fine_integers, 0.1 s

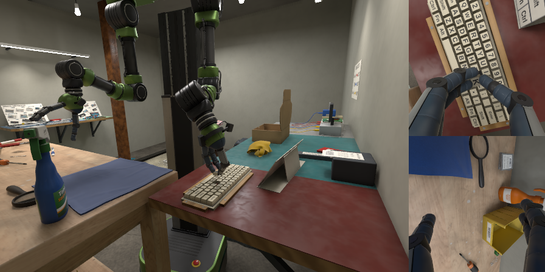R 473 -263 195, 64 -7 -77, 76 -8 64, 126, tips 0 -75 146, 12 74 147, -12 74 147. L 417 347 67, -28 5 -96, 60 79 -13, 5, tips 0 12 145, 12 -7 146, -12 -13 146. Base. Camera 978 506 296, -92 -33 -21, -33 94 -4
47264,-26253,19511,19045,17057,6172,12610,0,-7487,14558,1151,7372,14670,-1152,7371,14670,41726,34666,6670,-9374,-26979,581,481,0,1190,14496,1152,-674,14605,-1151,-1327,14645,0,0,0

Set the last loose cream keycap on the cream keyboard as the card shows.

47284,-26237,19503,19045,17057,6178,12610,0,-7483,14560,1151,7360,14675,-1152,7360,14675,41804,34633,6500,-9466,-27048,584,194,0,1033,14447,1152,-719,14599,-1152,-1089,14580,-4,-1,-2
